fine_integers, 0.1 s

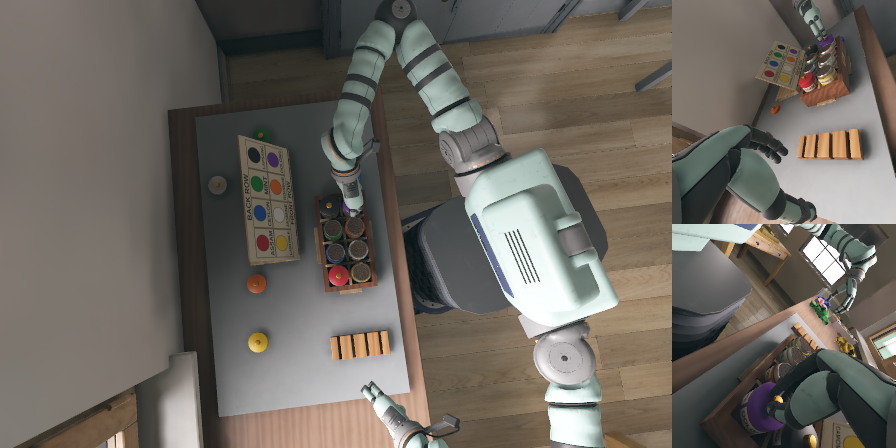R 357 -235 110, -1 0 -100, 21 98 0, 6, tips 13 29 104, 18 46 105, 3 48 105. L 469 202 164, 0 0 -100, -50 87 0, 59, tips 13 -3 105, 18 -75 105, 3 -75 105. Base. Camera 469 -70 1105, -5 -13 -99, -93 38 0
35681,-23479,11030,-3318,-31159,4,564,1257,2857,10413,1792,4601,10519,329,4761,10480,46876,20189,16389,-8086,30336,56,5945,1283,-296,10452,1751,-7530,10542,304,-7471,10526,0,0,0

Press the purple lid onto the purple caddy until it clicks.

35744,-23572,10771,-3300,-31168,-71,698,1261,2756,10415,1798,4752,10517,330,4908,10474,46924,20151,16450,-8082,30328,70,5940,1298,-349,10449,1746,-7525,10544,308,-7457,10528,-1,-10,1
